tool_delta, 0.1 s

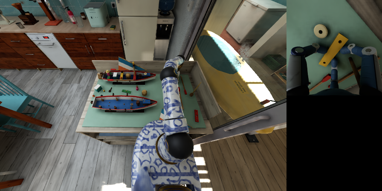R 291 733 656, 0 100 1, 99 0 13, 32, tips 0 -27 133, 22 12 132, -17 10 132. Base. Head 0 57. Camera 1594, 0 84 55, 100 0 0

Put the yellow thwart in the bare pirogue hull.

R501500501500500500483t500504499i495498498m501499498 B500500500
